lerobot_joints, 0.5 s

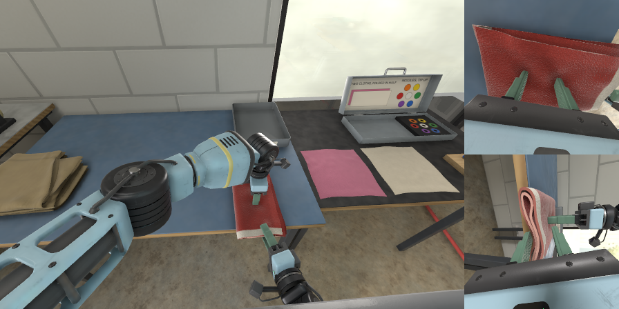R joints -11 8 -23 122 -42 -19 122, 380 -119 824, 95 20 -24, 21 15 97, 40. L joints 93 -15 -95 43 -100 78 -33, 517 -109 827, 0 0 -100, -100 7 0, 53. Torso joints 460. Base. Head -4 45. Camera 160 -6 1380, 71 -5 -71, -7 -100 0
{"right_j1.pos": -10.5, "right_j2.pos": 7.9, "right_j3.pos": -22.7, "right_j4.pos": 121.8, "right_j5.pos": -41.6, "right_j6.pos": -18.7, "right_j7.pos": 122.2, "right_grip.pos": 36, "left_j1.pos": 93.0, "left_j2.pos": -15.1, "left_j3.pos": -95.5, "left_j4.pos": 43.3, "left_j5.pos": -100.2, "left_j6.pos": 77.7, "left_j7.pos": -33.5, "left_grip.pos": 48, "t1.pos": 460.4, "forward.pos": 0.0, "left.pos": 0.0, "turn_left.pos": 0.0, "pan.pos": -4.0, "tilt.pos": 45.0}

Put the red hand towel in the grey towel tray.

{"right_j1.pos": -10.3, "right_j2.pos": 8.2, "right_j3.pos": -22.9, "right_j4.pos": 121.9, "right_j5.pos": -42.0, "right_j6.pos": -19.0, "right_j7.pos": 122.8, "right_grip.pos": 36, "left_j1.pos": 93.1, "left_j2.pos": -15.6, "left_j3.pos": -95.4, "left_j4.pos": 41.8, "left_j5.pos": -100.2, "left_j6.pos": 77.5, "left_j7.pos": -34.4, "left_grip.pos": 48, "t1.pos": 460.0, "forward.pos": -0.2, "left.pos": 0.0, "turn_left.pos": 0.0, "pan.pos": -4.0, "tilt.pos": 45.0}
